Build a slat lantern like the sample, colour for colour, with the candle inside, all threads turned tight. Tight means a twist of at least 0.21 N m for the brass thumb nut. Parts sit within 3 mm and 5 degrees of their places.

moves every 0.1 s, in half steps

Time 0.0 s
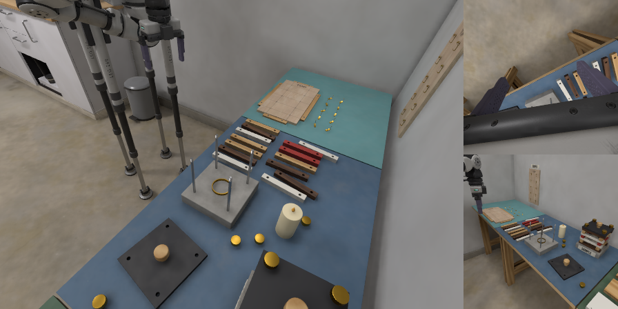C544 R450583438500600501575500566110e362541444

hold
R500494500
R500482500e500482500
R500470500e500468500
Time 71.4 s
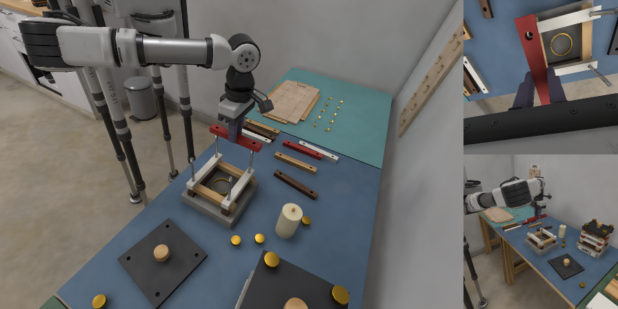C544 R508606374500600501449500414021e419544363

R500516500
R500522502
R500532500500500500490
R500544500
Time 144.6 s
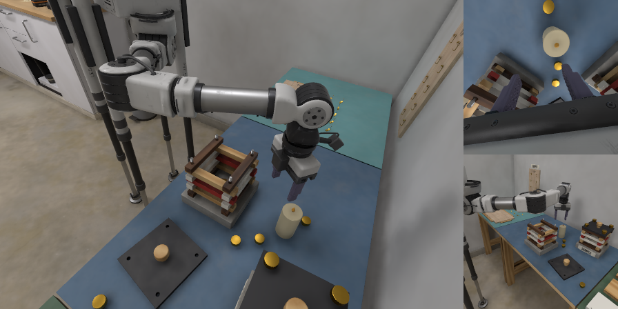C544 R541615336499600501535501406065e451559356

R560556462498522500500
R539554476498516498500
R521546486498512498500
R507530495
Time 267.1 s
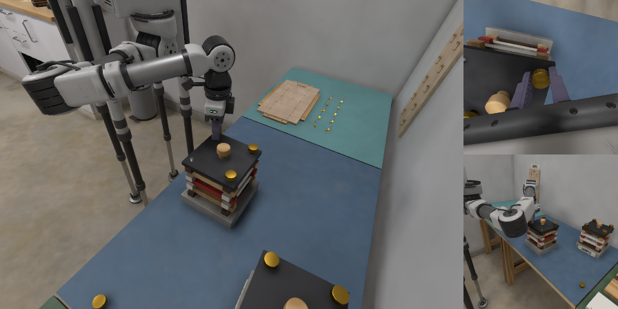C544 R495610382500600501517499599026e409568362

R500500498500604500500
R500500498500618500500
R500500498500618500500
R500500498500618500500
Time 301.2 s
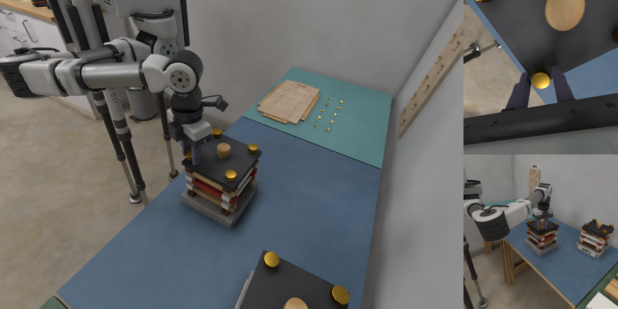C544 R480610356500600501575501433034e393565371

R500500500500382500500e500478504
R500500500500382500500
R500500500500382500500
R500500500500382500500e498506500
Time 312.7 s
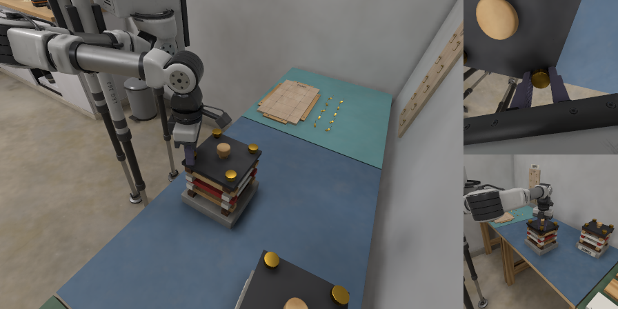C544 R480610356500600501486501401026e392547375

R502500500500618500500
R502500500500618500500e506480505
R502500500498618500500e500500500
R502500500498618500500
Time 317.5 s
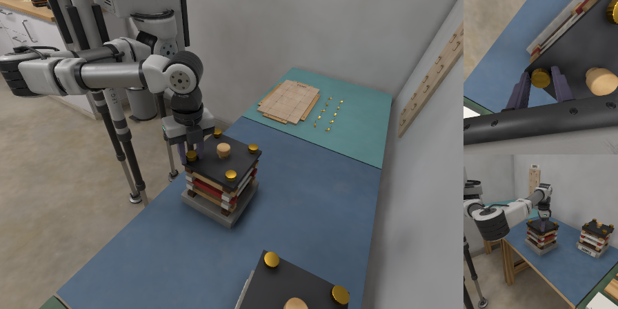C544 R480610356500600501582500557034e392563371

R500500500500390500500
R500500500500428500500
R500500500500468500500
hold
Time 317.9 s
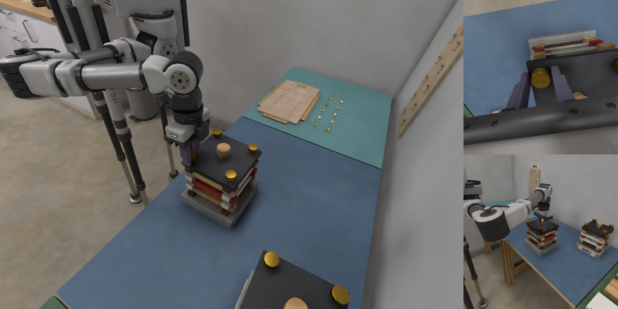C544 R480610356500600501542499591034e393564371

hold
hold
R500500500500500502486
hold
R500500500500500500500
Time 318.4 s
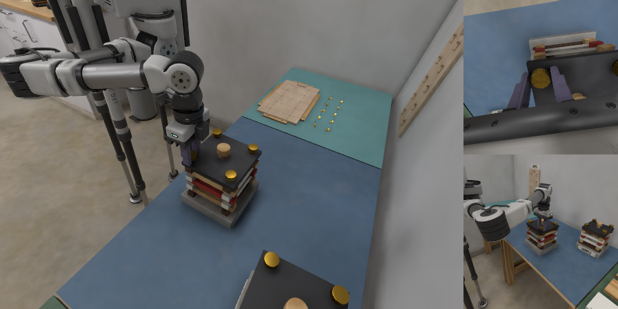C544 R480610356499600501542500591027e393564371

hold
hold
hold
R500500500500526500492
R500500500500568500500
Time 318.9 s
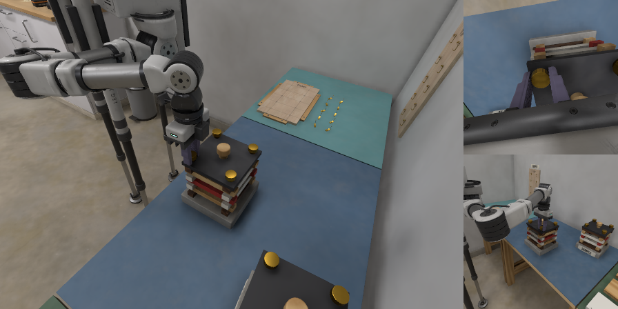C544 R480610356499600501547500588026e393564371

R500500500500602500500
R500500500500616500500
R500500500500618500500
R500500500500618500500
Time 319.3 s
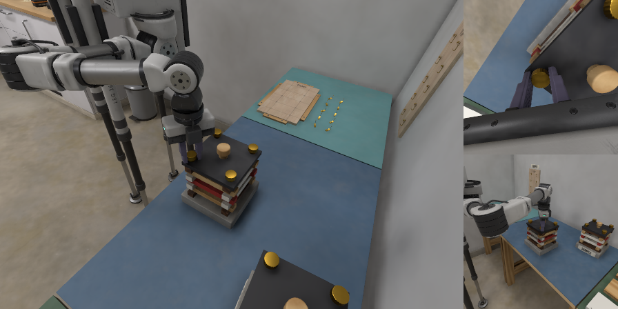C544 R480610356499600501594500533026e392559372

R500500500500618500500
R502500500498620500500
R502500500498620500500
R502500500500618500500
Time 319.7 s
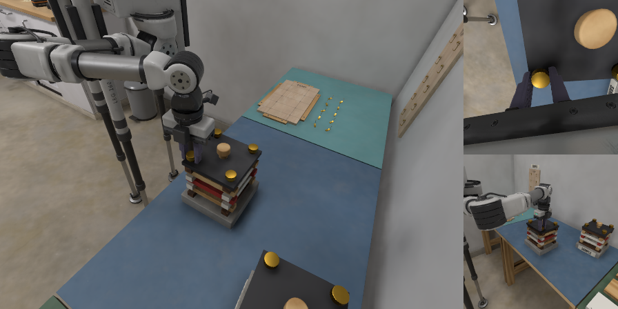C544 R480610356499600501588501453026e392554373

R502500500500618498500
R502500500498618498500
R502500500498618498500
R502500500498618500500
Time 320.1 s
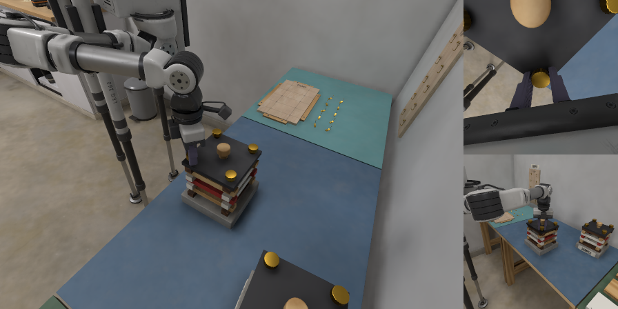C544 R480610356499600501527501404026e392547375

R502500500498618500500
R502500500498618500500e502484504
R502500500498618500500e502496500
R502500500498618500500
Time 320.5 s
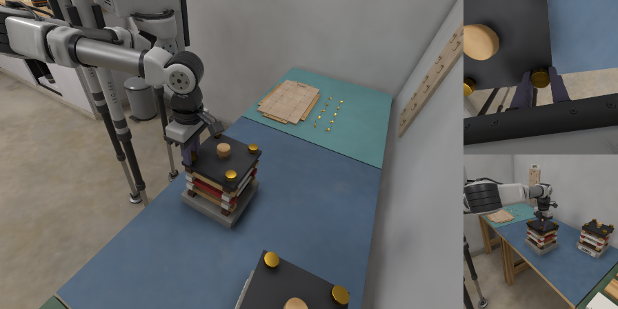C544 R480610356499600501448501414026e393543376

R502500500498618500500e500500500
R502500500498618500500e500502500
R502500500500618500500e500504498
R502500500500618500500e500504498
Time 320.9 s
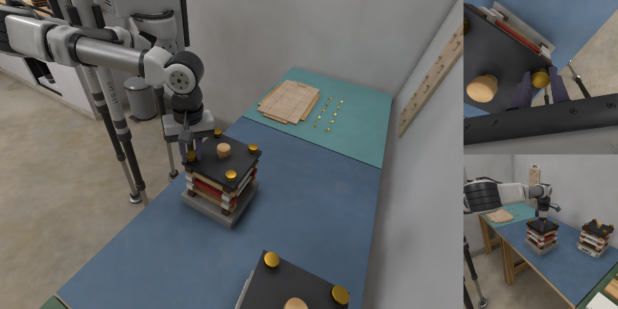C544 R480610356500600501402500479026e393543376

R502500500500618500500
R502500500500618500500e500504498
R502500500500620500500e500504498
R502500500500620500500
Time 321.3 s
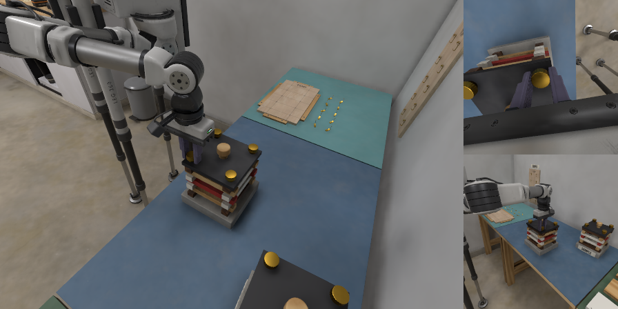C544 R480610356500600501418499557026e393543376

R502500500498618500500
R502500500498618500500e507466511
R502500500500594500500e500488504
R502500500500550500500
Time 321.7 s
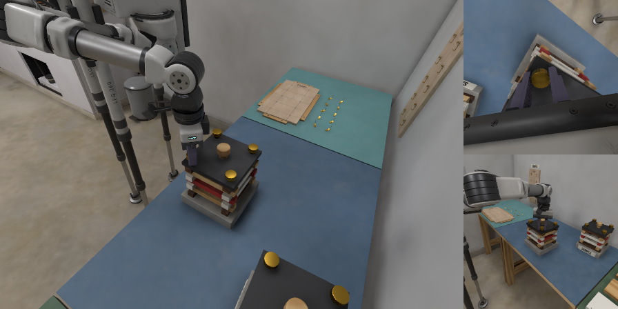C544 R480610356499600501481499598026e394538377

hold
hold
hold
R502500500500500500510
R502500500500500500508
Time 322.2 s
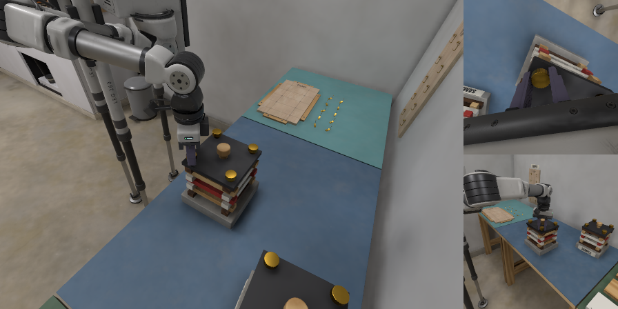C544 R480610356499600501488499599026e394538377

hold
hold
hold
hold
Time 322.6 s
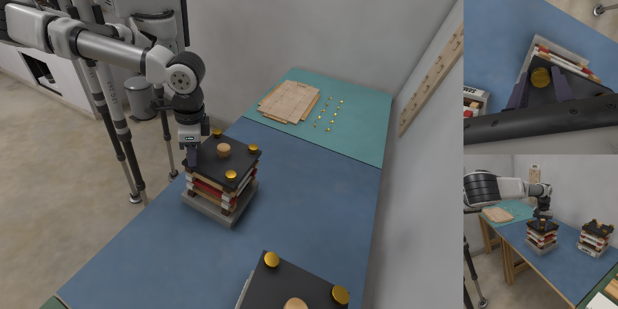C544 R480610356499600501488499599034e394538377

R500498500500476500500
R500500500500434500500
R498500500500400500500
R498500500500386500500e489544489
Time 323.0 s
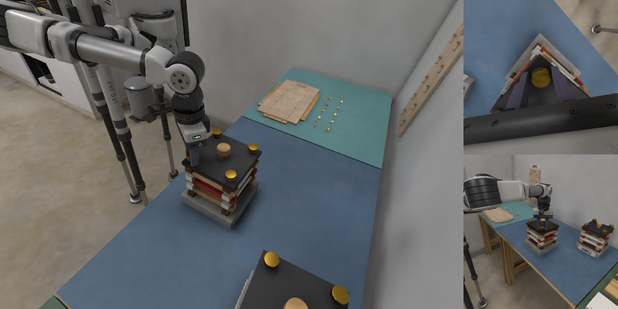C544 R480610356499600501452499587034e393542376

R500500500500386500500
R500500500500386500500
R500500500500386500500
R500500500500384500500
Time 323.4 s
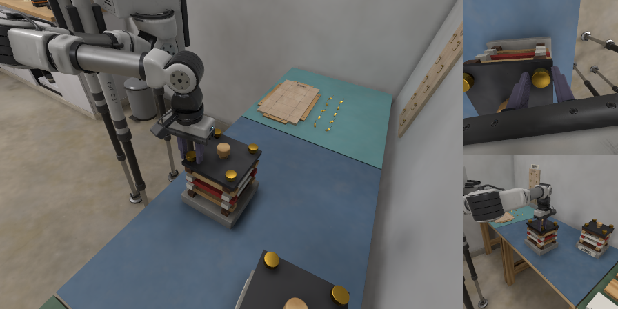C544 R480610356500600501404500527034e392549374

R500502500500384500500
R500500500500386500500
R498500500500386500500e497534494
R500500500500386500500
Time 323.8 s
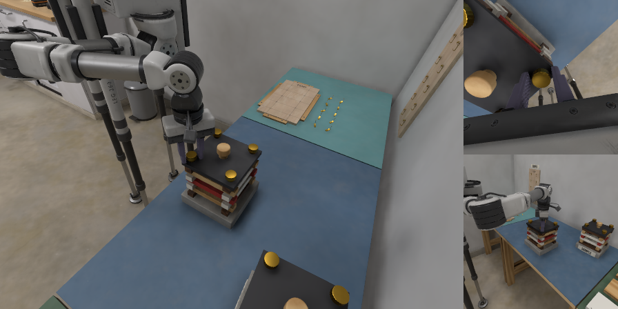C544 R480610356500600501413500450034e392555373

R500502500500386500500
R500500500500386500500
R500500500500384500500
R500500500500384500500
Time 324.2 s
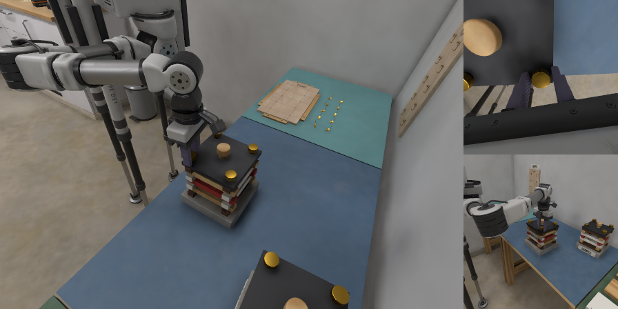C544 R480610356500600501474501403034e392561372

R500500500500386500500
R500500500500386500500
R500500500500386500500e502494500
R500500500500384500500
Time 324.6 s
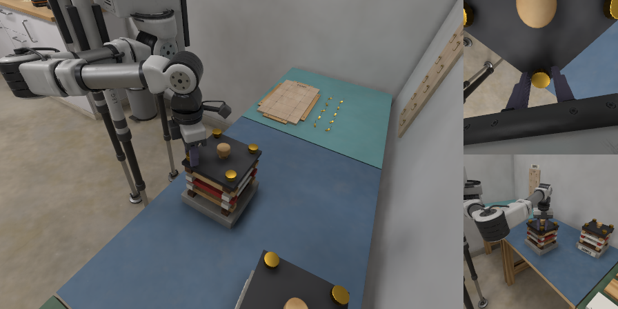C544 R480610356500600501551501414034e393564371

R500500500500386500500
R500500500500386500500
R500500500500386500500e500500500
R500500500500384500500e498480504
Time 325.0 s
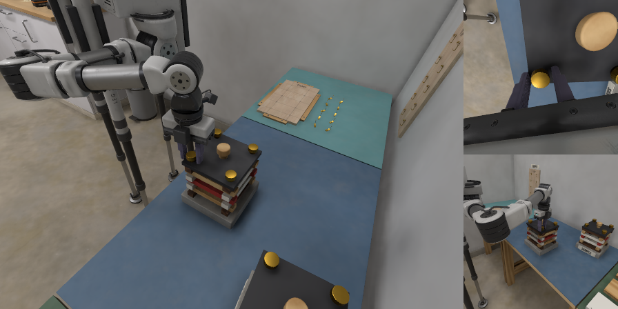C544 R480610356500600501597500475034e393565371

R500500500500384500500
R500500500500386500500
R500500500500386500500
R500500500500386500500
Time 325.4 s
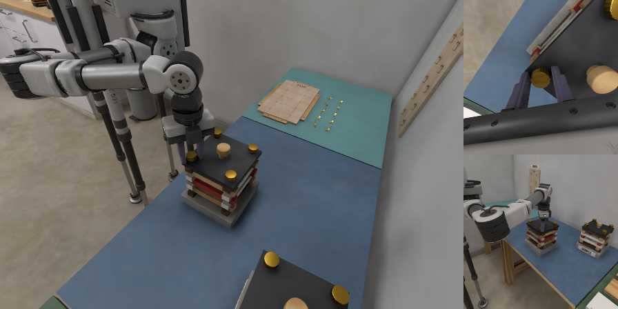C544 R480610356500600501586500552034e393565371

R500500500500408500500
R500500500500450500500
hold
hold
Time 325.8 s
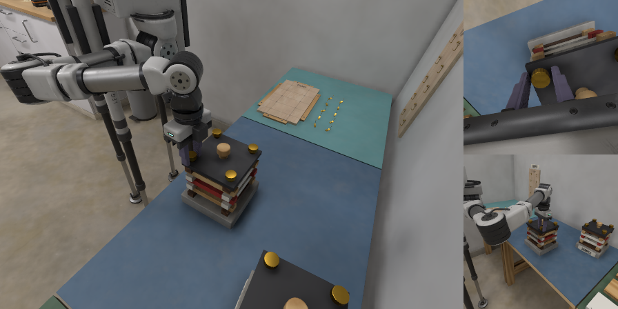C544 R480610356500600501557499582034e393567370

hold
R500500500500500500486
hold
hold
hold
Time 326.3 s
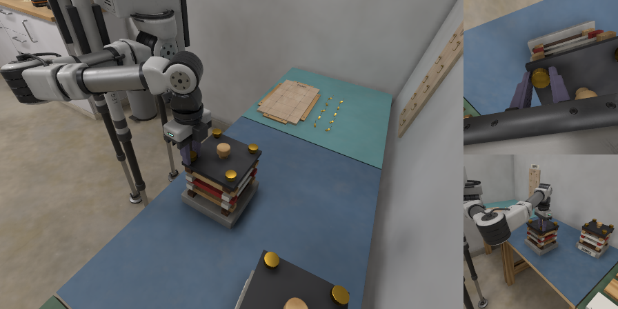C544 R480610356500600501557499582027e393567370

R500500500
R500500500500500500492
R500500500500524500500
R500500500500564500500
R500500500500598500500
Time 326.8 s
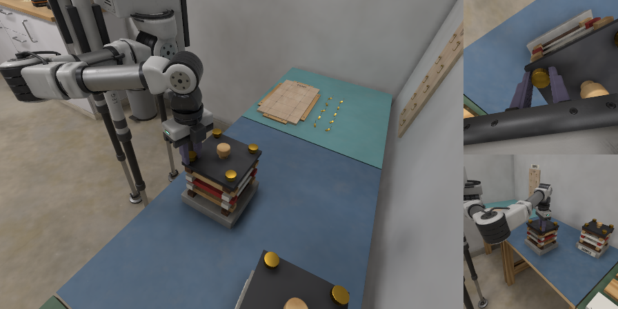C544 R480610356500600501577500564026e393566370

R500500500500610500500
R500500500500610500500
R500500500500610500500
R500500500500612500500
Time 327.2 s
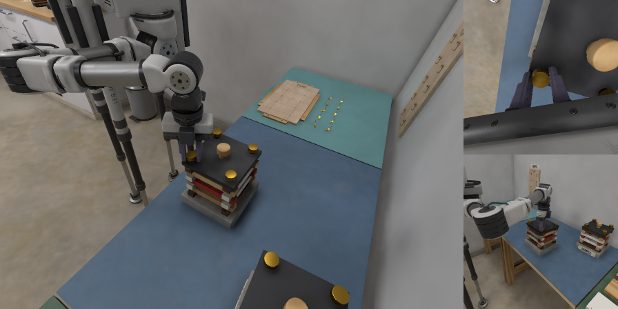C544 R480610356500600501600500493026e392562371

R500500500500612500500
R502500500500612500500
R502500500500610500500
R502500500500610500500
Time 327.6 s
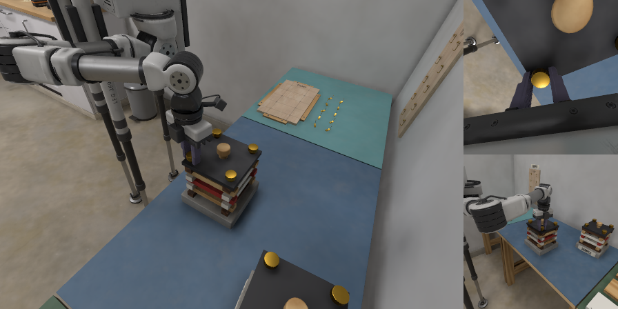C544 R480610356500600501567501425026e392557372

R502500500500612500500
R502500500500612500500
R502500500500612500500
R502500500500610500500
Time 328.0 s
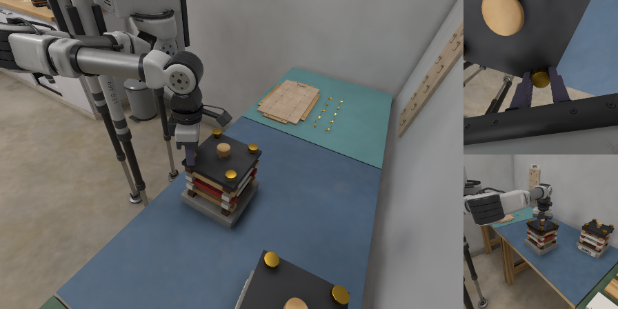C544 R480610356500600501496501400026e392551374

R502500500500612500500
R502500500500612500500
R502500500500612500500
R502500500500610500500e503470508
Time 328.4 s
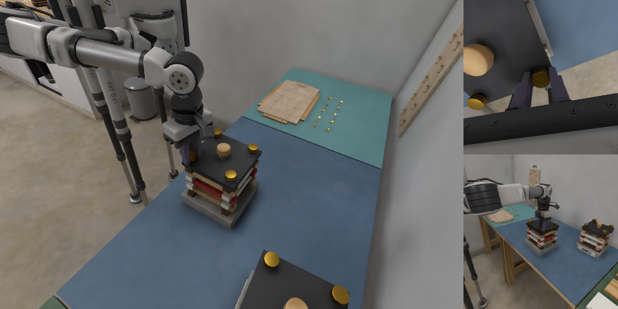C544 R480610356500600501427500431026e393544376

R502500500500610500500e502500498
R502500500500612500500
R502500500500612500500e502502498
R502500500500612500500e498508498
